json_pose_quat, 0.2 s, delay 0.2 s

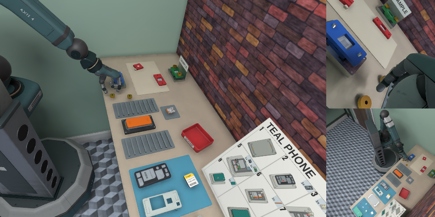R 143 -412 40, -13 -5 -99, 36 -93 0, 21, tips 15 21 124, 15 72 126, 6 43 74. Base. Camera -521 -572 665, 68 -9 -72, 3 -99 15
{"arm": {"position": [0.143, -0.412, 0.040], "rotation": [0.014, 0.980, 0.185, -0.071], "gripper": 0.021, "thumb": [0.015, 0.021, 0.124], "index": [0.015, 0.072, 0.126], "middle": [0.006, 0.043, 0.074]}, "base": [0.000, 0.000, 0.000]}

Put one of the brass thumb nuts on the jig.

{"arm": {"position": [0.144, -0.413, 0.026], "thumb": [0.016, 0.021, 0.124], "index": [0.015, 0.071, 0.125]}}
